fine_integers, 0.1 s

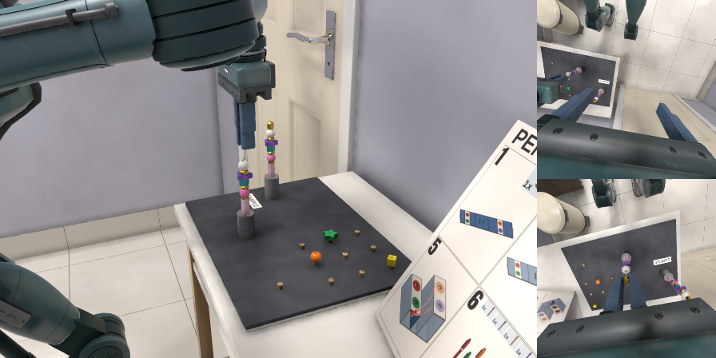R 444 -62 945, -1 0 -100, -4 100 0, 11. L 384 161 1130, 0 0 -100, 0 100 0, 110. Base. Camera 261 -740 1210, 28 86 -43, 95 -32 -3
44438,-6165,94538,552,-31356,60,1147,38444,16107,113013,-23,31411,0,11000,0,0,0

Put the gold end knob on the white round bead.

44041,-6218,93838,558,-31356,57,870,38443,16110,113009,-24,31412,-2,11000,-7,-2,0
